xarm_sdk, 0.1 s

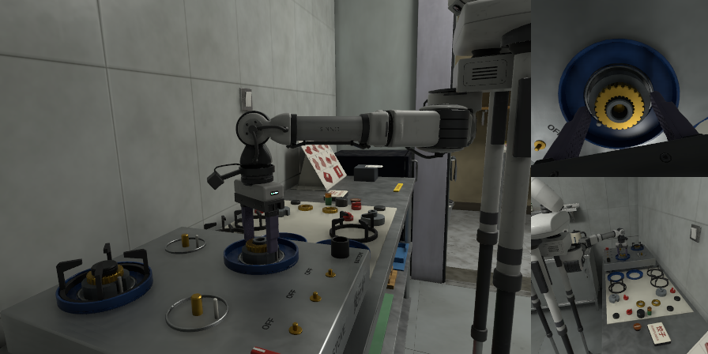R 604 527 128, 1 0 -100, 86 -51 1, 74. Base. Camera 306 1103 372, 43 -89 -18, -90 -43 -5
arm.set_servo_cartesian([603.9, 527.1, 128.2, 179.7, -0.4, 59.5])
arm.set_gripper_position(571)
base.move(0.0, 0.0, 0.0)

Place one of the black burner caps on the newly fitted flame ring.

arm.set_servo_cartesian([603.9, 527.1, 133.2, 179.7, -0.5, 59.5])
base.move(-0.2, 0.0, 0.0)
